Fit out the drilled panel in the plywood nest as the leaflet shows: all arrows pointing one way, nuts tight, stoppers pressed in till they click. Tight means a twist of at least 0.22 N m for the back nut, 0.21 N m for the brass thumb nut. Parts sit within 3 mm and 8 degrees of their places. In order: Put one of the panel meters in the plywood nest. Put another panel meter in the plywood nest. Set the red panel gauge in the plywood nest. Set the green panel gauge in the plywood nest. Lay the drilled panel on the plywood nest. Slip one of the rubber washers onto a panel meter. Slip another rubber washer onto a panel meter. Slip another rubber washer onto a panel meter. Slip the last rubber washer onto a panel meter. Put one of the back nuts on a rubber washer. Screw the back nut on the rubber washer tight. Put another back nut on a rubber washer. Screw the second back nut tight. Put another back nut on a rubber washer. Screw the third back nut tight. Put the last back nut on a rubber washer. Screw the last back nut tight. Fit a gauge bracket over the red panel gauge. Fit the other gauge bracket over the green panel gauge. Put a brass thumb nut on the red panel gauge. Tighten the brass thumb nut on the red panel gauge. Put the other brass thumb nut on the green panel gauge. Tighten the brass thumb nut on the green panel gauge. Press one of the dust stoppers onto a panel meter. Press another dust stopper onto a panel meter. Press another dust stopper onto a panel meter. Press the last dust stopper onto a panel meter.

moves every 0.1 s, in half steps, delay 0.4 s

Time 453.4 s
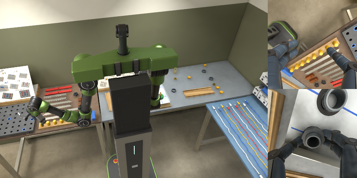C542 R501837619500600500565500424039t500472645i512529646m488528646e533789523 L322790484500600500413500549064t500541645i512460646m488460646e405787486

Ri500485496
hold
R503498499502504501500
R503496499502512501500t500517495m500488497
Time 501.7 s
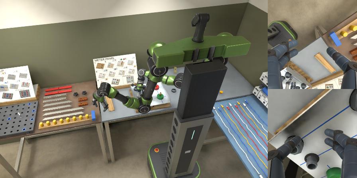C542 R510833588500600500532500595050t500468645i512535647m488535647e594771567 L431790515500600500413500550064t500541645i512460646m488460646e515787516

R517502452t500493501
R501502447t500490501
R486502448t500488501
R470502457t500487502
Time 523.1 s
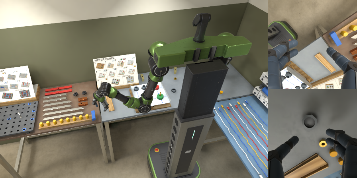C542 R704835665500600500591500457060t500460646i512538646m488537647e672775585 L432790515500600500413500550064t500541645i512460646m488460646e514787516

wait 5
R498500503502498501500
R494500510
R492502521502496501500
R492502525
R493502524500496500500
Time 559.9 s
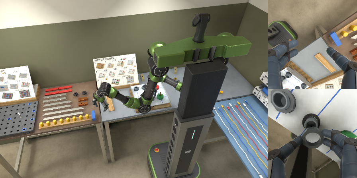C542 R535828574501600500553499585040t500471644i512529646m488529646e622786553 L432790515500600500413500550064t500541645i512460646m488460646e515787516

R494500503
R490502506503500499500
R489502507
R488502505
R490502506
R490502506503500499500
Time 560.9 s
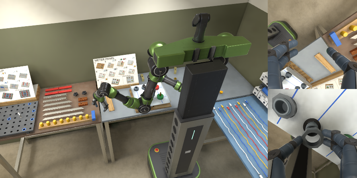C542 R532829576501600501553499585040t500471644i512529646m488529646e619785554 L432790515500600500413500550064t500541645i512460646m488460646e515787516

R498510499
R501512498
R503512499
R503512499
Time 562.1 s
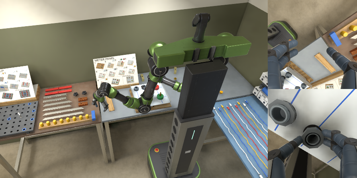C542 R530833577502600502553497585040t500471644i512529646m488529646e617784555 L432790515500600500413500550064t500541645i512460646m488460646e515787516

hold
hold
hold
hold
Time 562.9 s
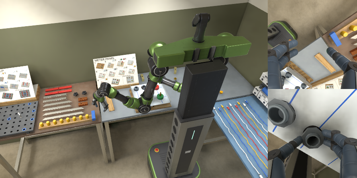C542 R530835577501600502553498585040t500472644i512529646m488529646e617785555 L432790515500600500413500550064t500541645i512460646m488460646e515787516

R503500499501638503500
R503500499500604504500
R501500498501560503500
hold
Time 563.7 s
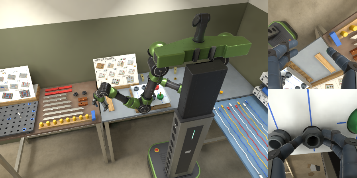C542 R530835578502600501598498520040t500472644i512529646m488529646e626787550 L432790515500600500413500550064t500541645i512460646m488460646e515787516

hold
hold
Rt500510498i500492498m500490498
Rt500499500i500499500m500499500
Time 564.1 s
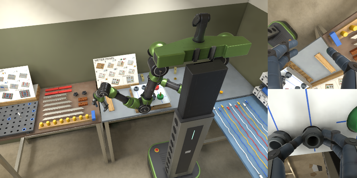C542 R530835578503600501598497517040t500472644i512529646m488529646e626787550 L432790515500600500413500550064t500541645i512460646m488460646e515787516

Rt500499500i500501500m500501500
Rt500498500i500502500m500502500
Rt500497500i500503500m500503500
Rt500497500i500503500m500503500
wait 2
R502492501t500498501i500501500m500501500
R503484499
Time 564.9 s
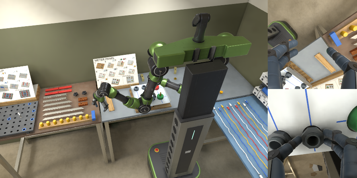C542 R530835577503600501598497517046t500469644i512532646m488532647e626787550 L432790515500600500413500550064t500541645i512460646m488460646e515787516

R503476499499480502500t500498501
R502474497498444503500
R502478497497410505500i500501500
R502486497498390503500
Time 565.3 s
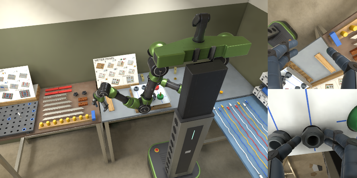C542 R530835577503600501598497517051t500466645i512534646m488534647e627787549 L432790514500600500413500550064t500541645i512460646m488460646e515787516

R503494502498380503500
R506500513499378502500
R502504520497398501500
R489508526497434501500
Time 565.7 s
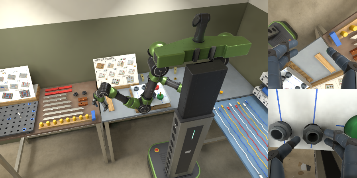C542 R530831577501600501589499546053t500464645i512534646m488534647e625787551 L432790514500600500413500550064t500541645i512460646m488460646e515787516

R479510532
R479508539500488500500
R488504544
R502502548
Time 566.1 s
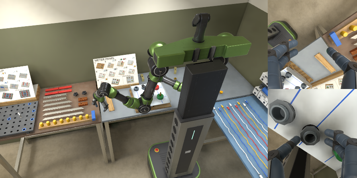C542 R531832579500600501546500589053t500464645i512535646m488534647e617784556 L432790515500600500413500550064t500541645i512460646m488460646e515787516

R516502544
R530502541
R543502530t500505500
R553502517
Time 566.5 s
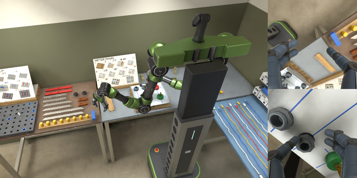C542 R527833585499600500537501593055t500462646i512535646m488534647e611781561 L432790514500600500413500550064t500541645i512460646m488460646e515787516

R561504499t500505500
R557504482
R548502470t500498500
R535502460t500496500
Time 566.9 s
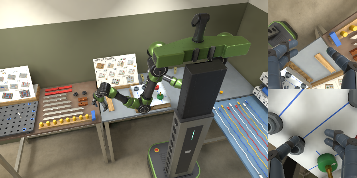C542 R530832592499600500539500592053t500464646i512535646m488534647e611781563 L431790515500600500413500550064t500541645i512460646m488460646e515787516

R521502452t500494500
R507504448t500492501
R494504448t500489502
R477502452t500487502
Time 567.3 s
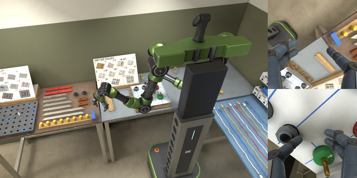C542 R538833590499600500538500593047t500470645i512535646m488534647e617784560 L432790514500600500413500550064t500541645i512460646m488460646e515787516

R462502462t500485502
R451502476t500488501
R452502491
R455502506t500497500
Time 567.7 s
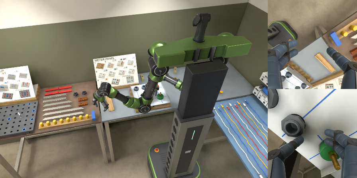C542 R540833583500600500537500593046t500471644i512535646m488534647e621785557 L432790515500600500413500550064t500541645i512460646m488460646e515787516

R461500519t500502500
R470498531t500506500
R480498537t500507500
R493498544t500507500
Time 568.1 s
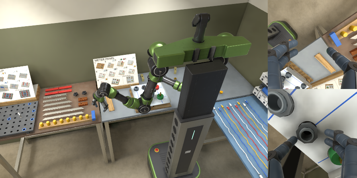C542 R532833579500600500537500593061t500457646i512535646m488534647e617784557 L431790514500600500413500550064t500541645i512460646m488460646e514787516

R506500545t500507499
R523500544t500507499
R537502536t500507499
R549502524t500507500
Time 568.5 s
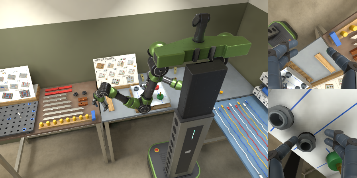C542 R527833584500600500538500593058t500459646i512535646m488534647e611782560 L432790514500600500413500550064t500541645i512460646m488460646e515787516

R556502507t500506500
R558502492
R550502478t500498500
R543502467t500496500
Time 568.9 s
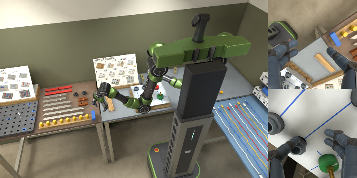C542 R529833591499600500539500592053t500464645i512535646m488534647e611781563 L431790515500600500413500550064t500541645i512460646m488460646e515787516

R529502459t500494501
R517502452t500493501
R503502448t500490502
R486502448t500487502
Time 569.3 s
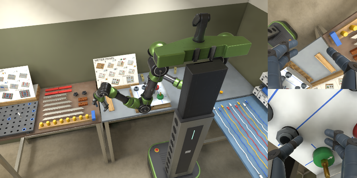C542 R537833591499600500538500592046t500471645i512535646m488534647e616783561 L432790515500600500413500550064t500541645i512460646m488460646e515787516

R471502455t500485502
R455502466t500485502
R450502482t500491501
R451502497
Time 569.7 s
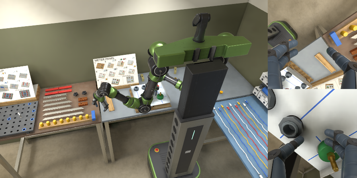C542 R541833584500600500538500593044t500473644i512535646m488534647e621785557 L432790515500600500413500550064t500541645i512460646m488460646e515787516

R457500510t500499500
R465498524t500504499
R475498534t500506499
R485498542t500506499
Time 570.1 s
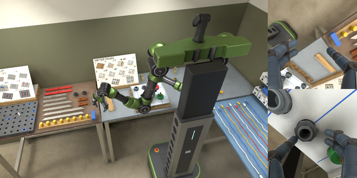C542 R534834579500600500537500593060t500457646i512535646m488534647e618785556 L431790514500600500413500550064t500541645i512460646m488460646e514787516

R497500545t500507500
R512500547t500508500
R529500542t500508500
R541502533t500508499
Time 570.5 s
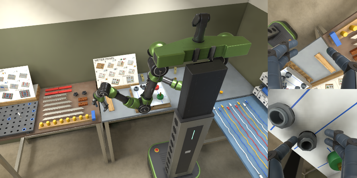C542 R528834583500600500538500593059t500458646i512535646m488534647e612782559 L432790514500600500413500550064t500541645i512460646m488460646e515787516

R552502519
R559502502t500504499
R555502486
R548502473t500498501
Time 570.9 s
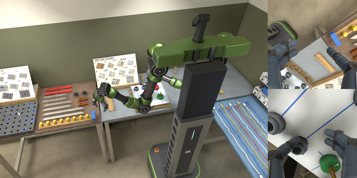C542 R528833590499600500538500592054t500463646i512535646m488534647e610781563 L431790515500600500413500550064t500541645i512460646m488460646e515787516

R537502461t500496501
R525502454t500494501
R510502451t500492502
R496502447t500489502
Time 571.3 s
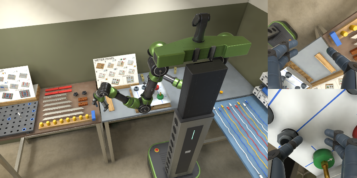C542 R536834591499600500538500592047t500470644i512535646m488534647e615783561 L432790515500600500413500550064t500541645i512460646m488460646e515787516

R480502451t500486502
R464504458t500484502
R452502474t500486502
R451502490
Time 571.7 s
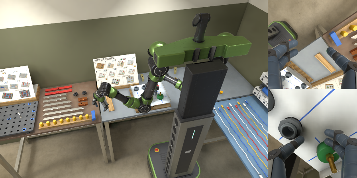C542 R540834585500600500538500593044t500473644i512535646m488534647e620785557 L432790515500600500413500550064t500541645i512460646m488460646e515787516

R460500497
R477500500t500501500
Rt500506499
Rt500507499
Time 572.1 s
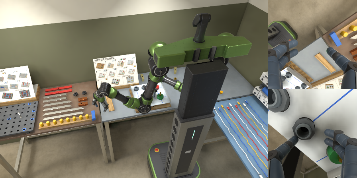C542 R535834579500600500537500593059t500458646i512535646m488534647e619785556 L432790514500600500413500550064t500541645i512460646m488460646e515787516

Rt500506499
hold
R499498502t500504500
R492498509
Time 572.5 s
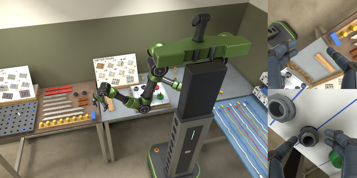C542 R531834579500600500538500593058t500460646i512535646m488534647e615784557 L432790515500600500413500550064t500541645i512460646m488460646e515787516

R484498519
R481498528t500504499
R483498534
R491500539t500505499
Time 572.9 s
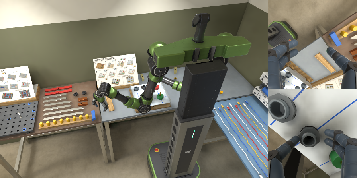C542 R531834579500600500538500593055t500462646i512535646m488534647e615783557 L432790514500600500413500550064t500541645i512460646m488460646e515787516

R501500542
R513502540t500505500
R521502535
R521502524t500505500
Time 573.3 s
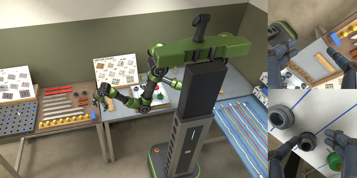C542 R527834583500600500538500593055t500462645i512535646m488534647e611782560 L432790514500600500413500550064t500541645i512460646m488460646e515787516

R519502511
Rt500503500
hold
Rt500499500
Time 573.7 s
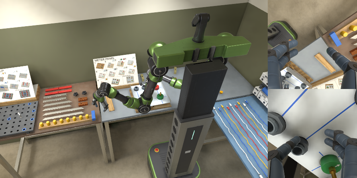C542 R528834589499600500538500592054t500464645i512535646m488534647e610781563 L431790515500600500413500550064t500541645i512460646m488460646e515787516

Rt500498500
Rt500496500
R505492496t500495501
R505474496
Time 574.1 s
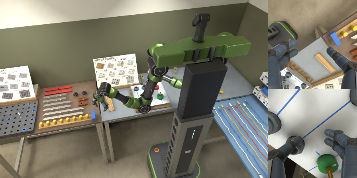C542 R529834591499600500539500592048t500469645i512535646m488534647e611781563 L432790515500600500413500550064t500541645i512460646m488460646e515787516

R506466466500476500500t500494501
R506472415500436500500t500495500
R507494397500420500500t500498500
R510520416499436497500t500498500
R505532456
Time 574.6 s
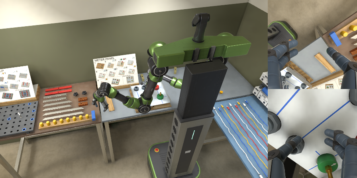C542 R530833591500600500538500592050t500467645i512535646m488534647e611781563 L432790515500600500413500550064t500541645i512460646m488460646e515787516

R503536483498486499500t500501500
R502530497
hold
hold
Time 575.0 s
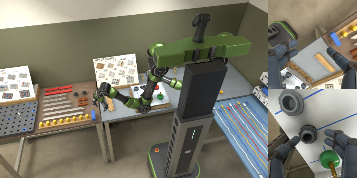C542 R530831579500600501506499600054t500463646i512535646m488534647e610781559 L432790514500600500413500550064t500541645i512460646m488460646e515787516

hold
hold
hold
Rt500504500i500496501m500496500
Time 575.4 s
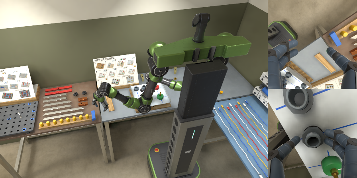C542 R530836577500600500500500600053t500464646i512535646m488534647e609781559 L432790515500600500413500550064t500541645i512460646m488460646e515787516

R503500499502508501500t500505500m500495500
R503500499502546501500t500505500i500495500m500495500
R503500499502590501500t500505500i500495500m500495500
R503498499500624500500t500508498i500494499m500494499
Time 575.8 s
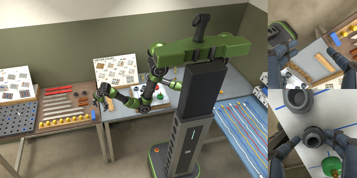C542 R530836577500600500500500600053t500464646i512535646m488534647e609781559 L432790514500600500413500550064t500541645i512460646m488460646e515787516

R502498497499634502500t500518494i500487496m500486496
R502498497499614502500t500525490i500481494m500480494
R502496497498584503500t500522492i500483495m500482495
R502496497499560502500t500521493i500483496m500481495
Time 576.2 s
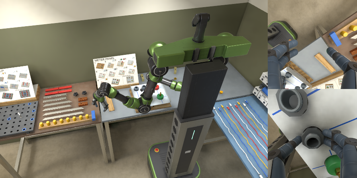C542 R530836577500600501519499598044t500469646i512530647m488531647e612782558 L432790515500600500413500550064t500541645i512460646m488460646e515787516

R502496497499548502500t500520494
R502496497501544503500i500484496m500482495
R502496497501542503500t500519494
R502496497501542503500i500485496
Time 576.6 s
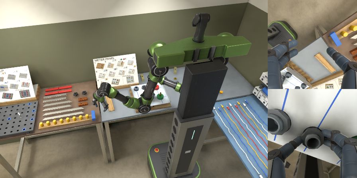C542 R530837577501600501574499567040t500472644i512528646m488529646e621786553 L432790515500600500413500550064t500541645i512460646m488460646e515787516

R502496497499542502500t500519495m500483496
R502496497499542502500t500518495
R500496496499540502500
R500496496501534503500
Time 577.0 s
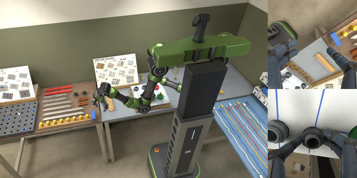C542 R530837578501600500588499547040t500471645i512528646m488529646e625787551 L432790515500600500413500550064t500541645i512460646m488460646e515787516

R500496496501528503500
R501498498500500500500i500486497m500484496
R503498499
hold
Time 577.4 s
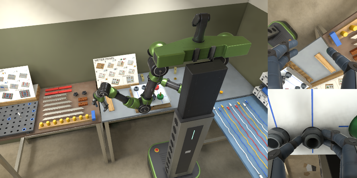C542 R530837578501600500596499527041t500471645i512528646m488530646e627788550 L432790515500600500413500550064t500541645i512460646m488460646e515787516

hold
hold
R503496499501508503500t500518495
R502496501501516503500
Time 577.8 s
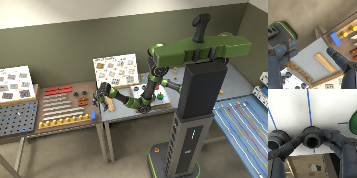C542 R530837577501600500598499522041t500471645i512529646m488529646e627788550 L432790514500600500413500550064t500541645i512460646m488460646e515787516

R502496501501522503500
R502496501499524502500
R502496501499520502500
Rt500517495m500487496
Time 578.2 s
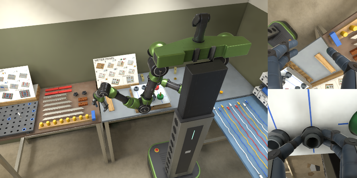C542 R530837577500600500598500522041t500471645i512529646m488529646e627788550 L432790514500600500413500550064t500541645i512460646m488460646e515787516

hold
R501496503502504501500t500516496i500488497m500489498
Rt500515496
hold
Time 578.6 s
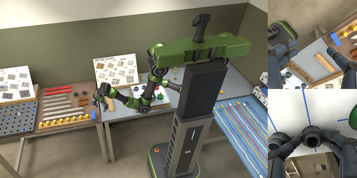C542 R530837577500600500599500511040t500471645i512528646m488528646e628788549 L432790514500600500413500550064t500541645i512460646m488460646e515787516

hold
R501496503501516503500t500514496i500489497m500490497
R501496503501526503500
R501496503499526502500
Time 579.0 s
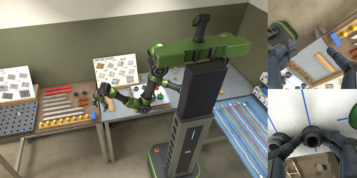C542 R530837577500600500599500510040t500471645i512528646m488528646e629788549 L432790514500600500413500550064t500541645i512460646m488460646e515787516

R501496503500518500500m500490498
R501496505
hold
hold
R501496505502514501500
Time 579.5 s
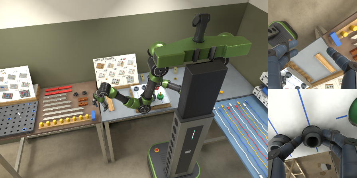C542 R530836577499600500600501502040t500471645i512528646m488527646e629788548 L432790514500600500413500550064t500541645i512460646m488460646e515787516

R501496505502522501500
hold
hold
R502496504500508500500
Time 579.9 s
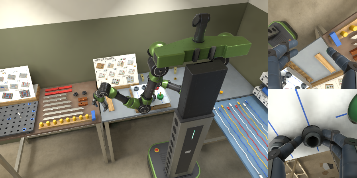C542 R530836577500600500600500499040t500471645i512528646m488527646e629788548 L432790514500600500413500550064t500541645i512460646m488460646e515787516

hold
hold
hold
R503498502502502501500t500508499i500494499m500494499
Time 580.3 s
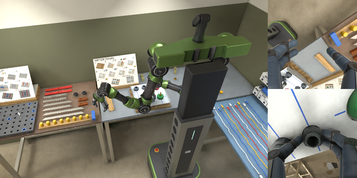C542 R530836577500600500600500491040t500471645i512529646m488528646e629788548 L432790514500600500413500550064t500541645i512460646m488460646e515787516

R503496502502500501500t500499500i500499500m500499500
R503488502t500498500i500501500m500501500
R502474504t500498500i500503500m500503500
R506458517499506502500t500498500i500504500m500504500
R512446539499510502500t500493500i500508500m500509500
R523450579499520502500t500485500i500515500m500516500
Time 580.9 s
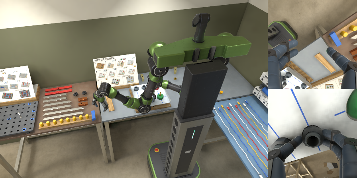C542 R530836577500600500600500491042t500470645i512529647m488528647e629788548 L432790514500600500413500550064t500541645i512460646m488460646e515787516

R534458613501528503500t500478500i500522500m500522500
R547468637501536503500m500518500
R558474650502538504500
R569476652502540504500t500496500
